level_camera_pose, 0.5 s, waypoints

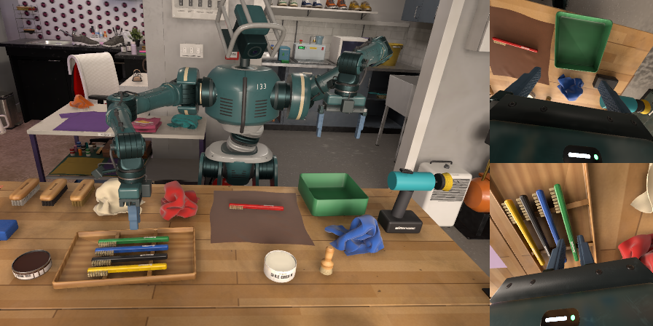R -257 526 726, 0 100 -8, -15 8 99, 24. L 305 339 968, 0 100 0, 100 0 3, 110. Base. Camera 604, 2 43 90, 100 -6 0
R436631431500600492485508599024 L576585492500600500600500503110 B500500500

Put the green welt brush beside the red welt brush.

R434643430500600492485508599024
